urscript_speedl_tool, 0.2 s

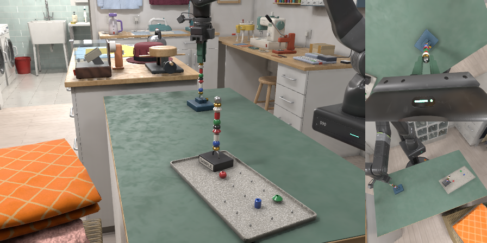R 70 216 1306, 0 100 0, 41 0 91, 17. Base. Camera 407, 0 34 94, 100 0 0

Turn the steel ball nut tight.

speedl(in_tool([0.000, 0.000, 0.000, 0.00, 0.00, 0.28]), a=5)
rq_move(254)
set_base([0.000, 0.000, 0.00])
